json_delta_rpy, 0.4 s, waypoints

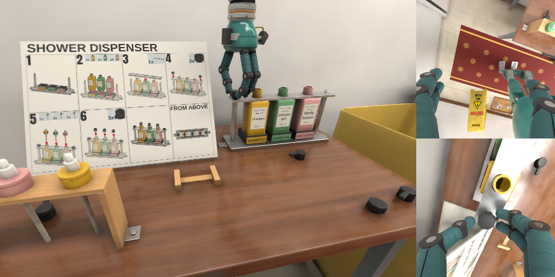R 588 -322 158, 1 1 -100, -99 -13 -1, 31, tips 0 -25 145, 12 23 147, -12 24 147. L 343 380 352, 0 0 -100, 0 -100 0, 126, tips 0 75 145, 12 -74 147, -12 -74 147. Base. Head -27 27. Camera 190 -42 265, 79 -40 -45, -45 -89 0

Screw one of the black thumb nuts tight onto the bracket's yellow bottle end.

{"right": {"position": {"x": -0.9, "y": 0.4, "z": 0.1}, "rotation": {"roll": -0.7, "pitch": -0.1, "yaw": 55.6}, "thumb": {"thumb_x": 0.0, "thumb_y": -0.1, "thumb_z": 0.0}, "index": {"index_x": 0.0, "index_y": -0.4, "index_z": 0.0}, "middle": {"middle_x": 0.0, "middle_y": -1.4, "middle_z": -0.1}}, "left": {"position": {"x": -0.1, "y": 0.0, "z": -0.6}, "rotation": {"roll": 0.1, "pitch": 0.0, "yaw": 0.0}}, "base": {"forward": 0.2, "left": 0.1, "turn_left": 0.0}}
